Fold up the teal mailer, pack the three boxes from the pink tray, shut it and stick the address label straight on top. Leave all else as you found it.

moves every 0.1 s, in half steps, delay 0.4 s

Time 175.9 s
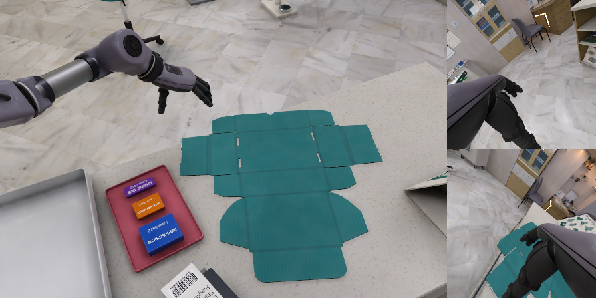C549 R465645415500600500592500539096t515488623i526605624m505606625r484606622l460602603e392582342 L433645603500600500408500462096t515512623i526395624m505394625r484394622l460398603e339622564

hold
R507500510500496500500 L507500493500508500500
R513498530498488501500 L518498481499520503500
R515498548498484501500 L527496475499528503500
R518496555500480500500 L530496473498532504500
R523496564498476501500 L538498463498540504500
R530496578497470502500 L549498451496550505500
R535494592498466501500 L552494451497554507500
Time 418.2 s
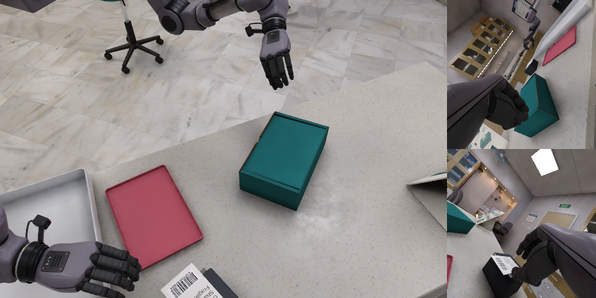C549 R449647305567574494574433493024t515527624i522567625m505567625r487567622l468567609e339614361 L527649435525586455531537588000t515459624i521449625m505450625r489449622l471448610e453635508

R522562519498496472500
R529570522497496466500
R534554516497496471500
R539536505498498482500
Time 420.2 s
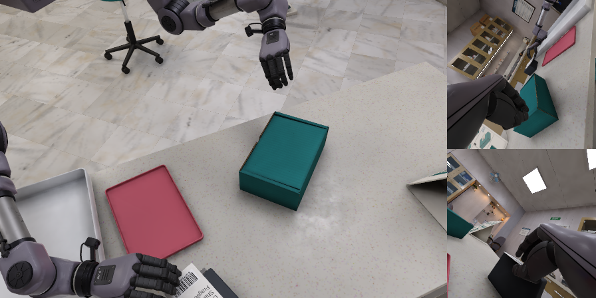C549 R465663308583556495556417497011t515534624i522560625m505559626r488559622l469559609e367621364 L527649435525586455530537588000t515459624i521449625m505450625r489449622l471448610e453635508

Rt500504498i500499499m500498498r500495500l501496500
Rt501508497i500498499m500497498
Rt501512495i500496497m500496497
Rt501511496m500496498r500498499
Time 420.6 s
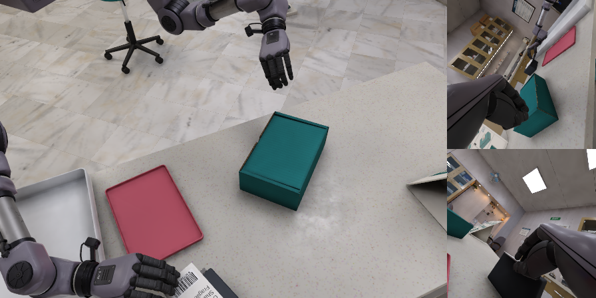C549 R465663308583556495556417497002t515537625i521555626m505554626r489554622l471554609e367621364 L527649435525586455530537588000t515459624i521449625m505450625r489449622l471448610e453635508

Rt501511496i500495498m500495498l500499500
Rr500498499
hold
hold
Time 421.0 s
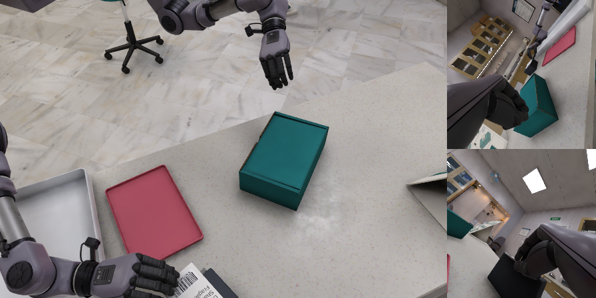C549 R465662308583556495556417497000t515539624i521553625m505554625r489550622l471550609e367621364 L527649435525586455530537588000t515459624i521449625m505450625r489449622l471448610e453635508

R494484506
R489466509
R485452517
R486446519
R492436520
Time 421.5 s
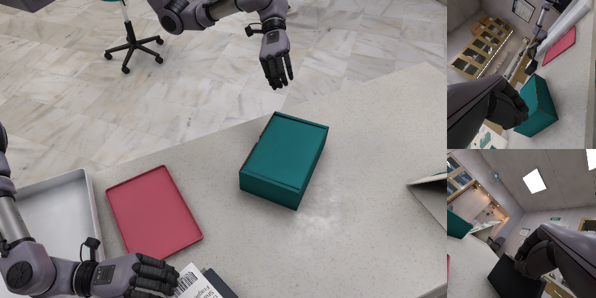C549 R465661308583556495556417497000t515540624i521553625m505553625r489549621l471549609e365621365 L527649435525586455531537588000t515459624i521449625m505450625r489449622l471448610e453635508

R492428520
R490426521
R492434520
R496456515
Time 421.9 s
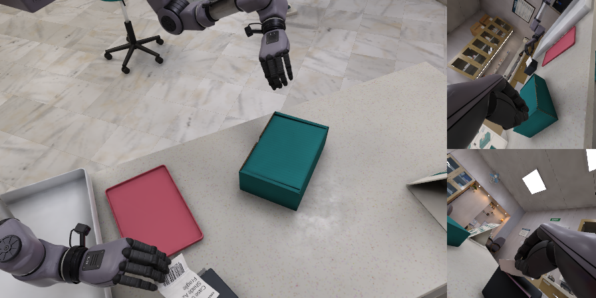C549 R463652311583556495556417497000t515542623i521552624m505551625r489548621l471549609e355622365 L527649435525586455530537588000t515459624i521449625m505450625r489449622l471448610e453635508

Rt501507498
hold
hold
R508474490t501503499i500498499
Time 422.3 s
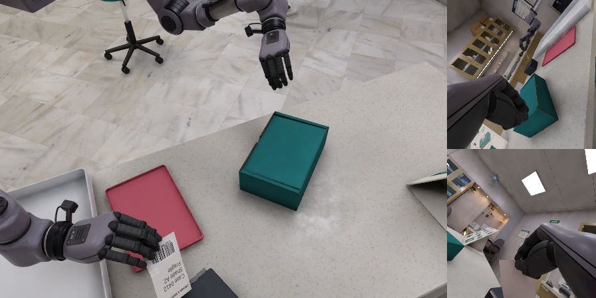C549 R461637316583556495556417497000t515542623i521552624m505551625r489548621l471549609e344618363 L527649435525586455530537588000t515459624i521449625m505450625r489449622l471448610e453635508

R518452481
R532460465t501504499m500499500
R542482455i500498500
R544496451
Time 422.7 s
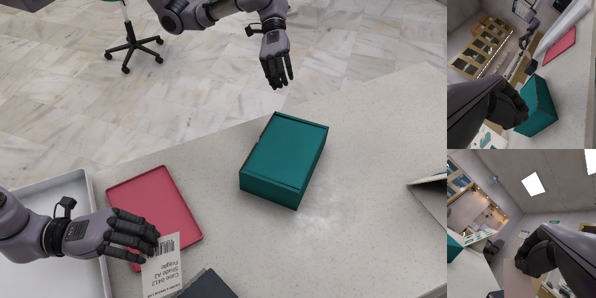C549 R461635316583556496556417497000t515543623i521551624m505551624r489548621l472549609e343617362 L527649435525586455530537588000t515459624i521449625m505450625r489449622l471448610e453635508

R543500450t501506498i500497499m500498499
R545500448t501507497i500496498
R543500452t501508497
R529500471i500495498m500497499l500499500
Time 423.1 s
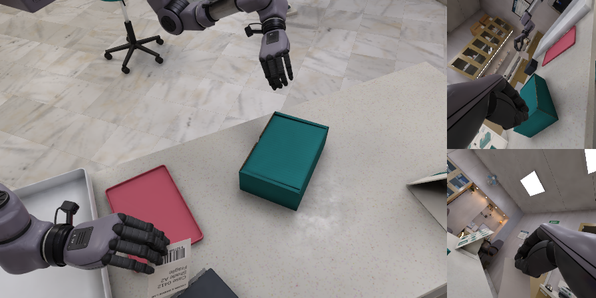C549 R469629307583556496556417497000t515543623i521552625m505551625r489548621l472549609e356617360 L527649435525586455530537588000t515459624i521449625m505450625r489449622l471448610e453635508

hold
hold
hold
hold
